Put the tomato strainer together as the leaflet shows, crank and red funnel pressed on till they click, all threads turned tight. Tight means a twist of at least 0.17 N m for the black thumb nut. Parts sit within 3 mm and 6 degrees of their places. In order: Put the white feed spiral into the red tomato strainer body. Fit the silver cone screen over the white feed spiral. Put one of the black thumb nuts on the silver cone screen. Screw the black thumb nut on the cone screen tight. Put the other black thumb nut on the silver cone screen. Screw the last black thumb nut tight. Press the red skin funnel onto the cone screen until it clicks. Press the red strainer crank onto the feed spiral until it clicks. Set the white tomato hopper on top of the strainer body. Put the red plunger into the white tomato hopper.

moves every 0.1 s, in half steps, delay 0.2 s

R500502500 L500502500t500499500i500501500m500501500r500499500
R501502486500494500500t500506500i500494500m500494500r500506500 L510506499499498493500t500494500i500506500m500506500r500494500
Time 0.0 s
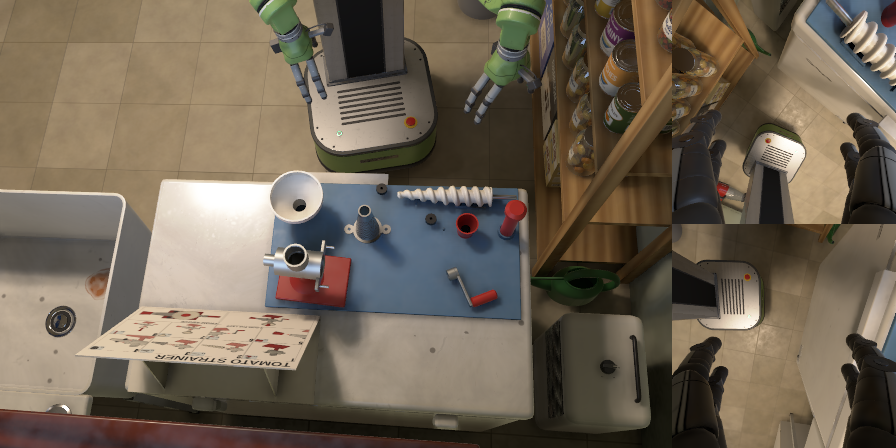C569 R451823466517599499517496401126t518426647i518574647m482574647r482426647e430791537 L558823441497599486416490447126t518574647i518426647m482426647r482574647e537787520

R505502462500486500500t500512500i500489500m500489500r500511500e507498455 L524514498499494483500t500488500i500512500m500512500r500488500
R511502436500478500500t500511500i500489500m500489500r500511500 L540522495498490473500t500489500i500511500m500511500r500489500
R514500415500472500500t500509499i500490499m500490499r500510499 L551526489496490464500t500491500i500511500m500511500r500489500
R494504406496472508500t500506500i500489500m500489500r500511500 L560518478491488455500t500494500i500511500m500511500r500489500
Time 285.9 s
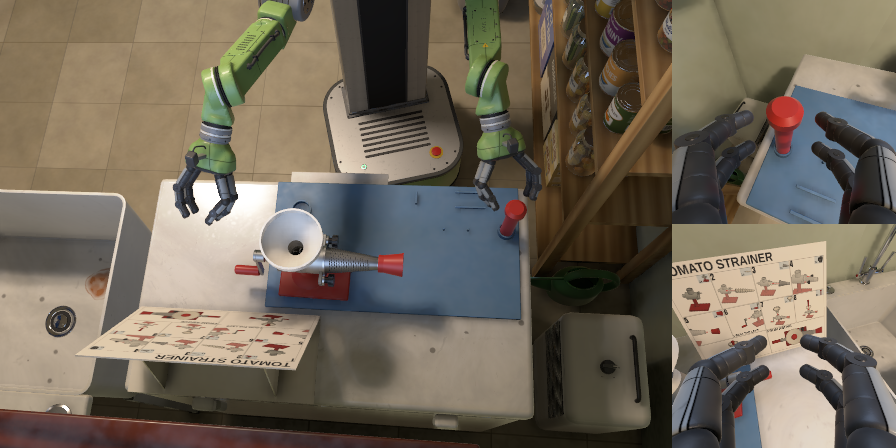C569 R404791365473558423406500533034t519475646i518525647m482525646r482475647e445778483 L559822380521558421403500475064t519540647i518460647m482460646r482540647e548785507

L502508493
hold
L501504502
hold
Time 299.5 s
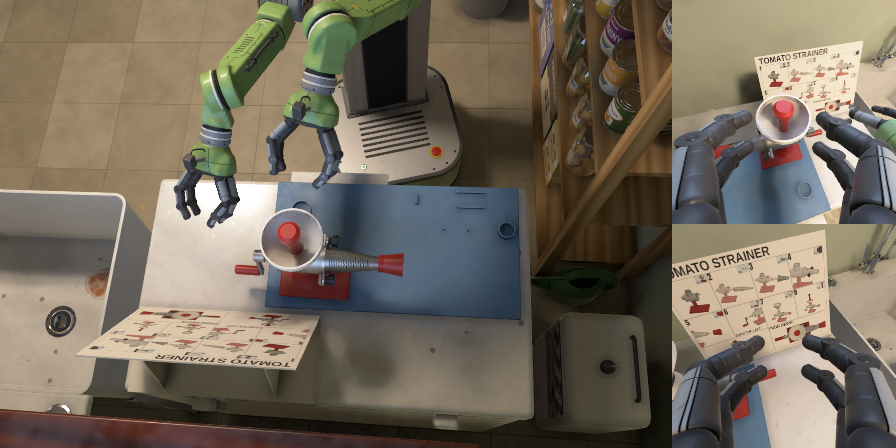C569 R404794365475560424407508537040t519472646i518528646m482528646r482472647e445778483 L456763373473559424406501535066t519541647i518459647m482459646r482541647e517756477

R508556494501522455500
R509560495500522453500
R509558495500522453500
R508558494498522452500
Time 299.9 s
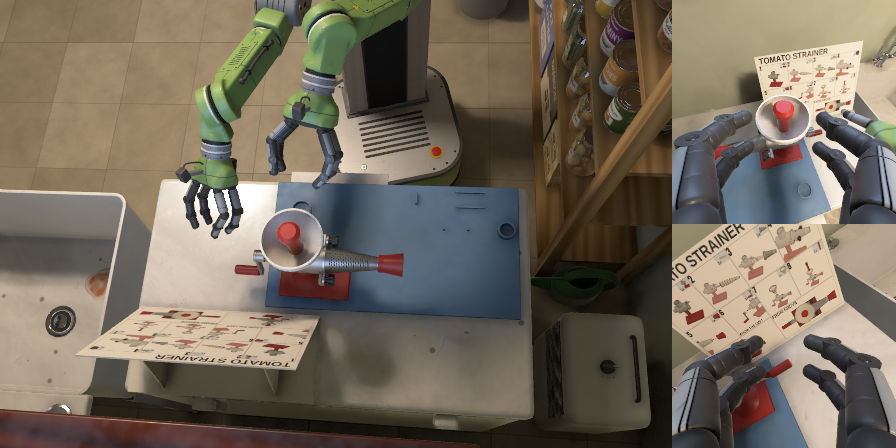C569 R405805363483566427420534550041t519471646i518529647m482529646r482471647e444777480 L456763373473560424406501535066t519541647i518459647m482459646r482541647e517756477

R508558494500522453500
R508560494500522453500
R508556494498522454500
R506554495498520457500
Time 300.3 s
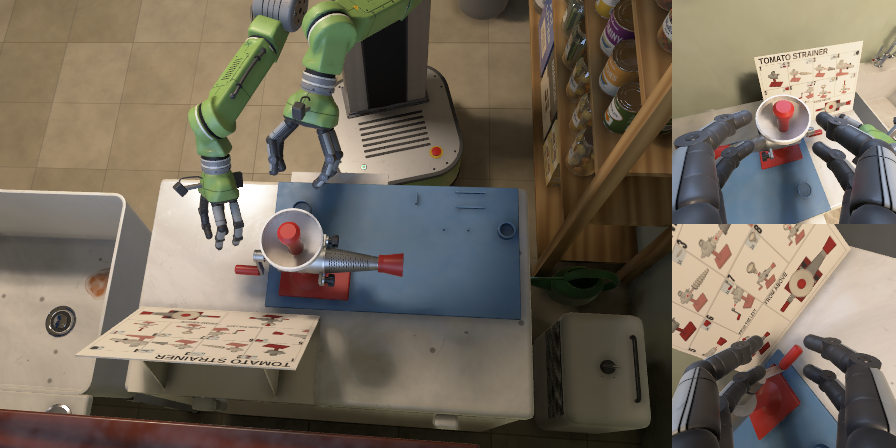C569 R407817361495570429446558561041t519471646i518529647m482529646r482471647e441778477 L456763373473559424406501535066t519541647i518459647m482459646r482541647e517756477

R507550496499518462500
R506542498500514466500
R506534498500512472500
R504524499499510480500
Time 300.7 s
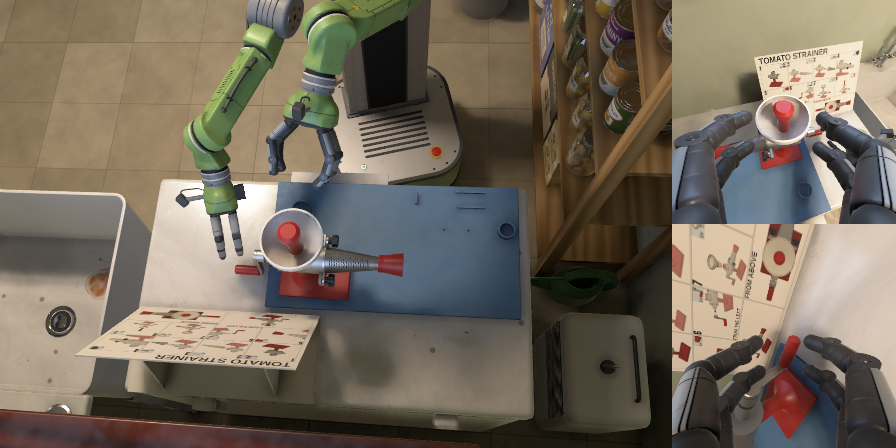C569 R409829360506570429475570566041t519471646i518529647m482529646r482471647e439778474 L456763373473560424406501535066t519541647i518459647m482459646r482541647e517756477

R503516500500508487500
R501508502
R501502502499500498500
hold
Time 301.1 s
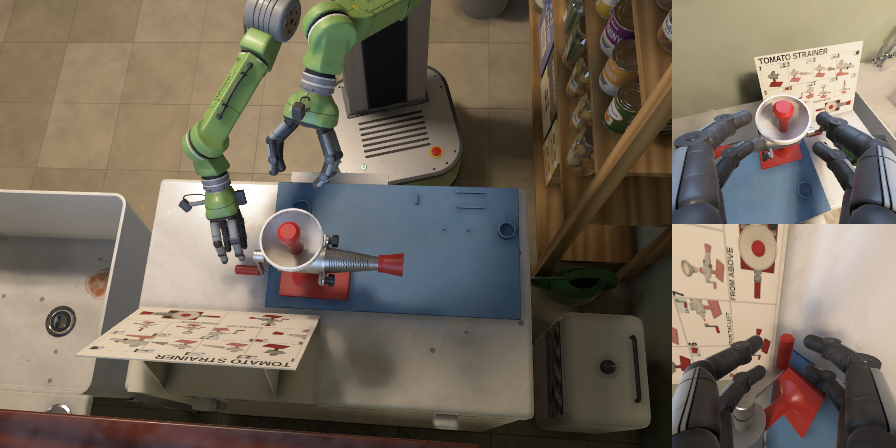C569 R409833359511568428489573568041t519471646i518529647m482529646r482471647e437779472 L456763373473560424406501535066t519541647i518459647m482459646r482541647e517756477

R501500502500500500500
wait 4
R503500503
hold
R503500503
hold
hold
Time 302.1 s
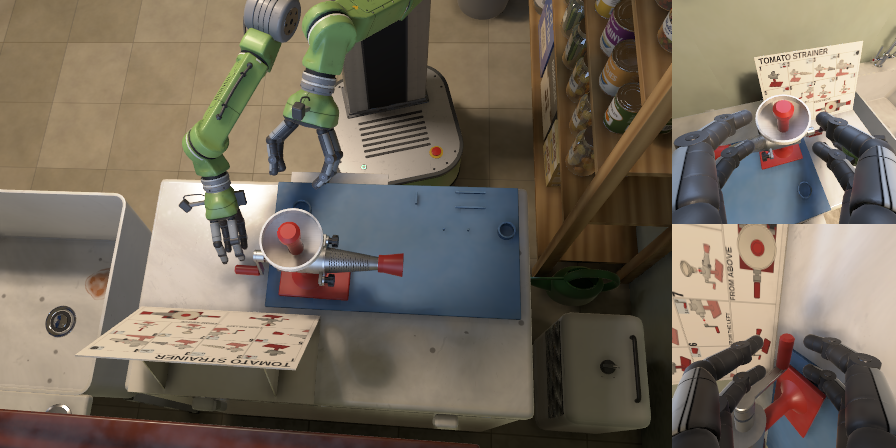C569 R409833359511568428489573567041t519471646i518529647m482529646r482471647e437779472 L456763373473560424406501535066t519541647i518459647m482459646r482541647e517756477

hold
R505508493
R504518483
R505526475
R505528472
R506528474
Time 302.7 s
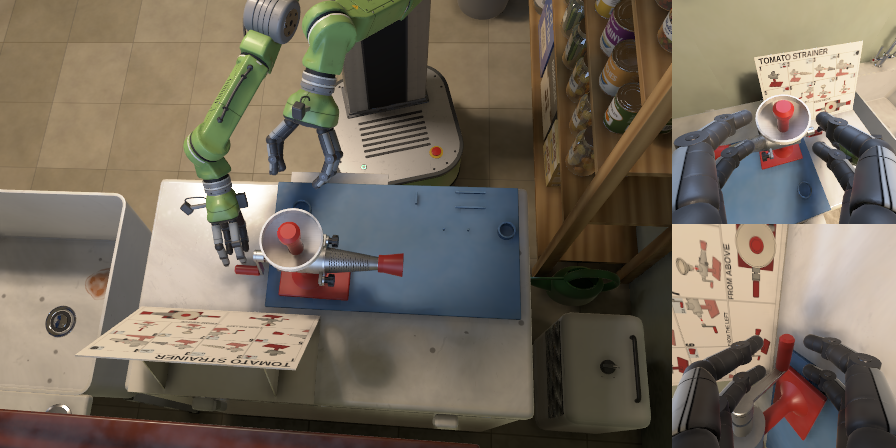C569 R410835357511568428489573568041t519471646i518529647m482529646r482471647e437779470 L456763373473559424406501535066t519541647i518459647m482459646r482541647e517756477

R506524476
R504518483
R504512492
R503508500
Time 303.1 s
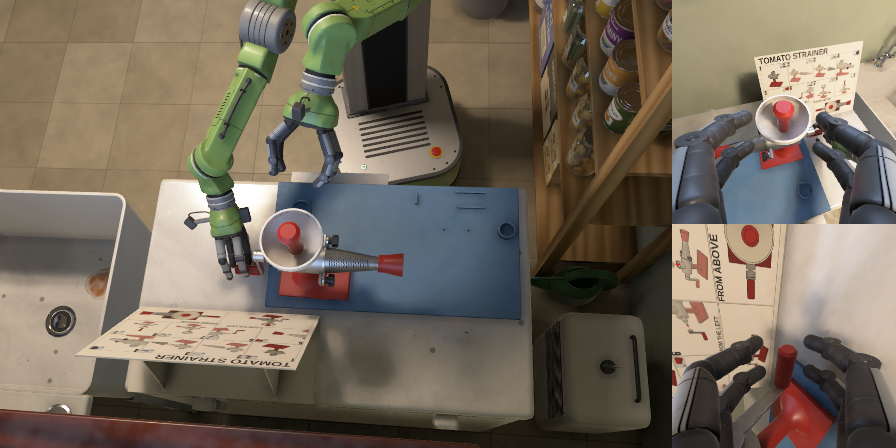C569 R411841351511568428489573568041t519471646i518529647m482529646r482471647e435778464 L456763372473560424406501535066t519541647i518459647m482459646r482541647e517756477

R504508507
R503510513
R502508514
R502506512
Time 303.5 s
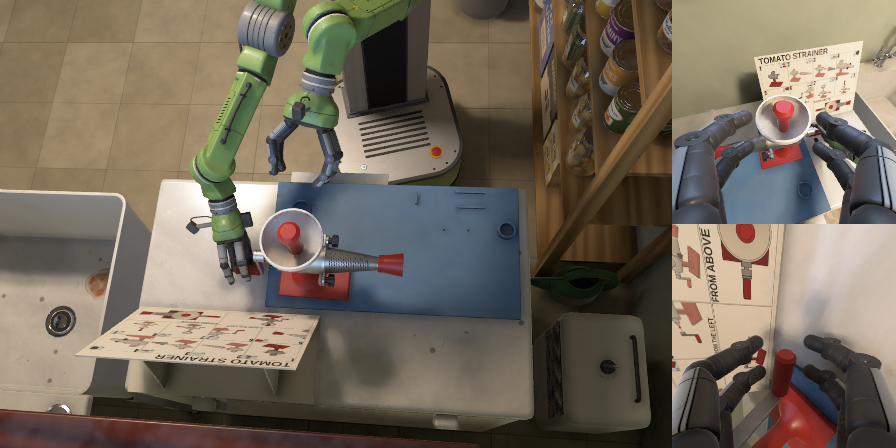C569 R411843350511568428489573568041t519471646i518529647m482529646r482471647e434779463 L456763373473560424406501535066t519541647i518459647m482459646r482541647e517756477

R502506512
R502508512
R503506510
R501504507
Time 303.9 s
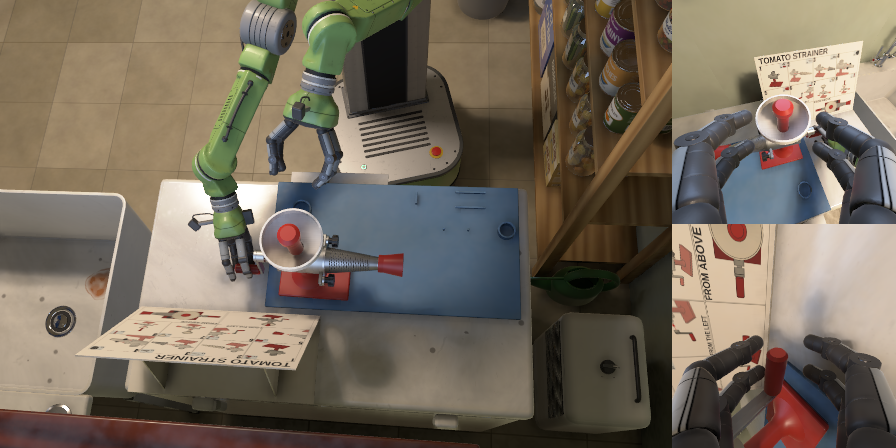C569 R411845352511568428489573567041t519471646i518529647m482529646r482471647e435780465 L456763373473560424406501535066t519541647i518459647m482459646r482541647e517756477

R501502504
R501502504
hold
hold
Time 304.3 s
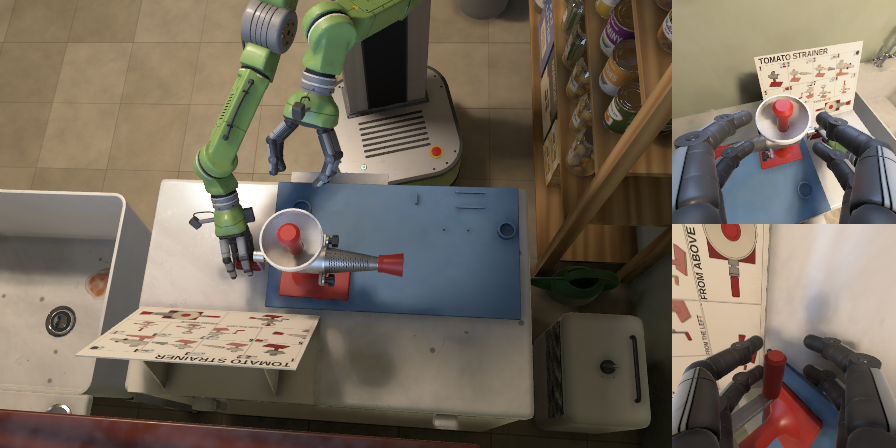C569 R411846354511568428490573567041t519471646i518529647m482529646r482471647e435780466 L456763373473560424406501535066t519541647i518459647m482459646r482541647e517756477

hold
R502494499
R503488497
R501480507
R498472523
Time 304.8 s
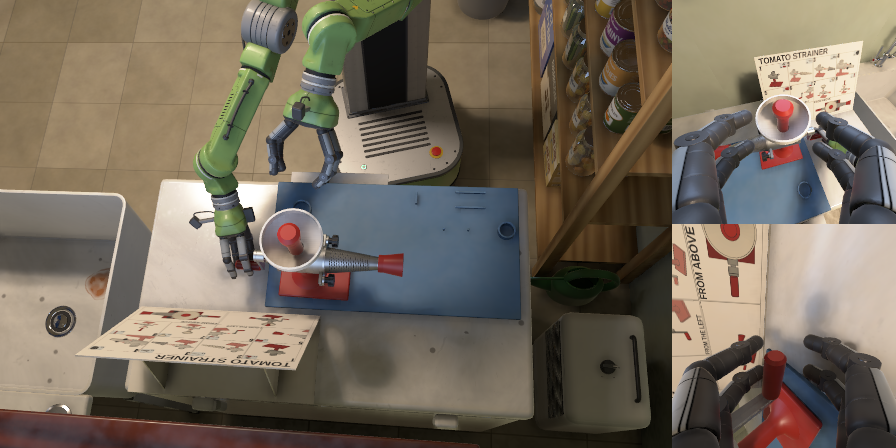C569 R411846354511568428490573567041t519471646i518529647m482529646r482471647e435780466 L456763373473560424406501535066t519541647i518459647m482459646r482541647e517756477

R495462538
R494454549e513506547
R494448558
R492444562
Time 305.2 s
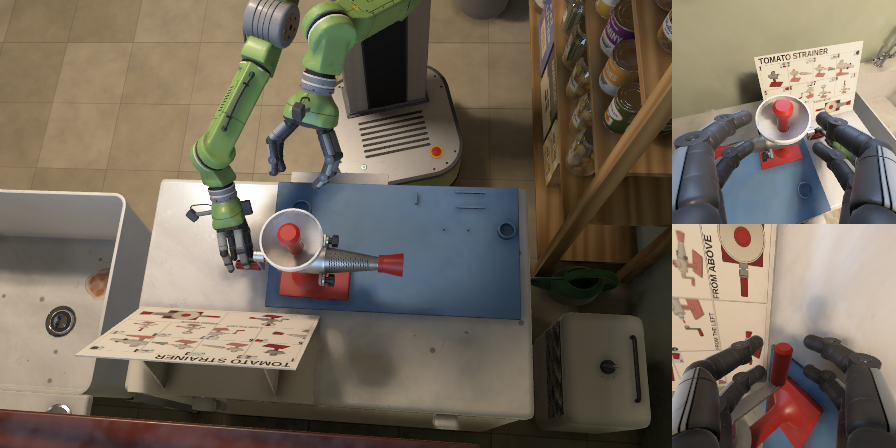C569 R411840357511568428489573567041t519471646i518529647m482529646r482471647e437780471 L456763372473560425406501535066t519541647i518459647m482459646r482541647e517756477

R492448556
R493456548
R497466537
R498476528
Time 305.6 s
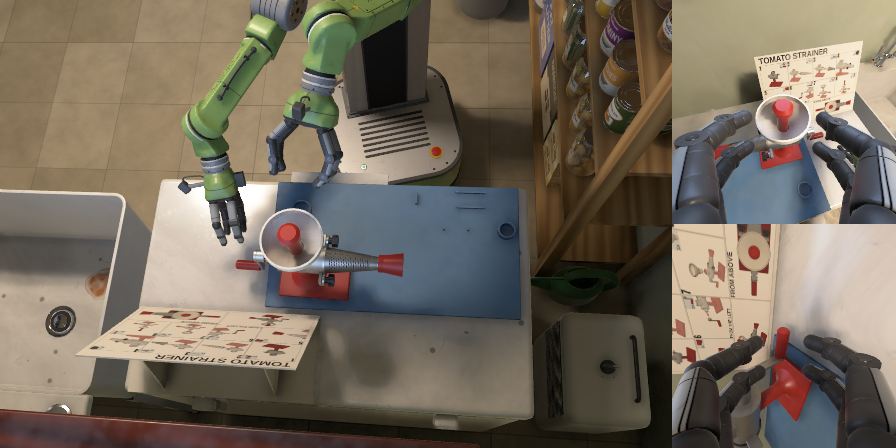C569 R409828369511568428490573567041t519471646i518529647m482529646r482471647e441780481 L456763373473560425406501535066t519541647i518459647m482459646r482541647e517756477

R500486516
hold
hold
hold
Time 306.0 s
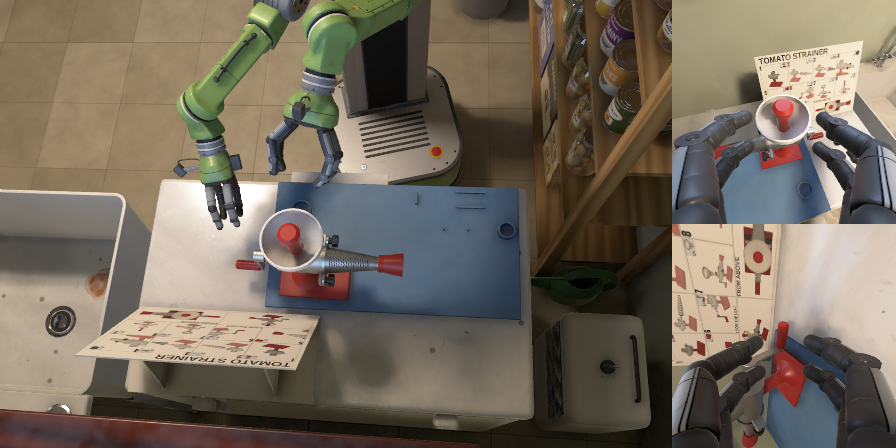C569 R408823375511568428490573567041t519471646i518529647m482529646r482471647e442779486 L456763373473560424406501535066t519541647i518459647m482459646r482541647e517756476

hold
R500494513495490497500t500497500i500503500m500503500r500497500 L507488518
R498484525489482491500t500491500i500509500m500509500r500492500 L513476534
R496476535484474487500t500488500i500512500m500512500r500489500 L516468544
